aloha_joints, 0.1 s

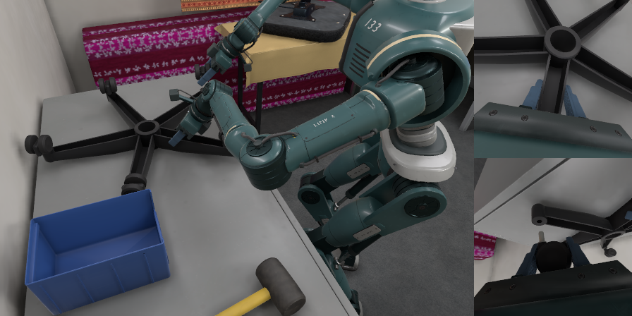R joints 98 39 -113 105 -133 51 -107, 578 -129 895, 67 15 -73, -25 97 -3, 51. L joints 66 32 -82 94 -145 68 66, 590 112 827, 63 -4 -78, -6 -100 0, 40. Torso joints 343. Base. Camera 259 849 1436, 15 -74 -66, -98 -20 0
[1.156, 0.552, -1.425, 1.647, -2.537, 1.192, 1.151, 0.37, 1.709, 0.673, -1.978, 1.835, -2.326, 0.887, -1.865, 0.47, 0.343, 0.000, 0.000, 0.000]

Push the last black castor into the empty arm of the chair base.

[1.150, 0.545, -1.430, 1.623, -2.522, 1.195, 1.150, 0.28, 1.709, 0.670, -1.978, 1.830, -2.322, 0.886, -1.868, 0.39, 0.342, 0.000, 0.000, 0.000]
